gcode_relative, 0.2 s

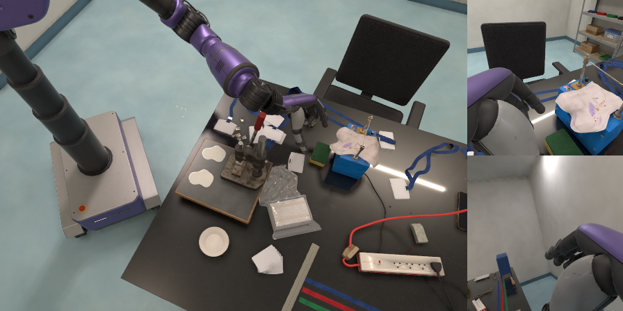R 633 -16 493, 24 84 -48, 90 -2 43, 168, tips 26 -19 216, 37 182 218, 7 183 219, -22 184 213, -49 181 180. L 613 986 119, 55 29 -78, 49 -87 2, 86, tips 26 -5 218, 26 -158 220, 11 -76 130, -17 -70 115, -38 -68 104. Camera 1115 429 1169, -45 18 -88, 38 93 0

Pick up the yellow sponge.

T1 G91 G1 X0.1 Y0.0 Z0.0
T2 G91 G1 X4.0 Y3.3 Z-10.5 A0.7 B0.2 C0.7 S85.7
